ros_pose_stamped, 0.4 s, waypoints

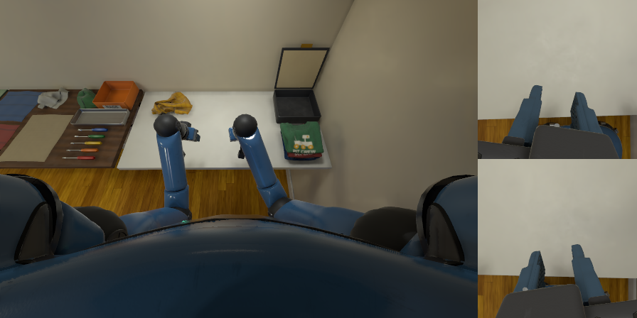R 514 0 191, 43 8 -90, 18 -98 0, 34. L 513 211 191, 43 -8 -90, -17 -99 1, 37. Base. Head 0 63. Camera 94 1 796, 45 0 -89, 0 -100 0
right_pose: {position: {x: 0.5139, y: 0.0002, z: 0.1914}, orientation: {x: -0.970, y: -0.088, z: -0.224, w: 0.020}}
right_gripper: {position: 0.0344}
left_pose: {position: {x: 0.5128, y: 0.2114, z: 0.1906}, orientation: {x: 0.971, y: -0.083, z: 0.222, w: 0.023}}
left_gripper: {position: 0.0367}
base: {forward: 0.0000, left: 0.0000, turn_left: 0.000}
head: {pan: 0.003, tilt: 1.098}

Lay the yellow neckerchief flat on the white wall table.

right_pose: {position: {x: 0.5131, y: -0.0012, z: 0.1908}, orientation: {x: -0.970, y: -0.088, z: -0.224, w: 0.021}}
left_pose: {position: {x: 0.5118, y: 0.2115, z: 0.1909}, orientation: {x: 0.971, y: -0.084, z: 0.222, w: 0.022}}
base: {forward: 0.0000, left: 0.0539, turn_left: 0.000}
head: {pan: 0.006, tilt: 1.097}
